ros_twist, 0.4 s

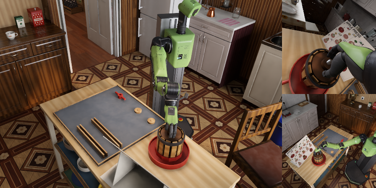R 738 -300 169, 1 -1 -100, 96 -30 1, 56, tips 15 11 125, 24 82 126, 6 82 125, -10 40 63. Base. Camera 1594 -723 1093, -77 23 -59, 25 97 3

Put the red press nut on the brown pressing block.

twist: {linear: {x: 0.002, y: 0.002, z: 0.061}, angular: {x: 0.00, y: 0.00, z: 0.00}}
gripper: {position: 0.057}
thumb: {thumb_x: 0.000, thumb_y: 0.000, thumb_z: 0.000}
index: {index_x: 0.000, index_y: 0.000, index_z: 0.000}
middle: {middle_x: 0.000, middle_y: 0.000, middle_z: 0.000}
ring: {ring_x: 0.000, ring_y: 0.000, ring_z: 0.003}
cmd_vel: {linear: {x: 0.000, y: 0.000}, angular: {z: 0.000}}
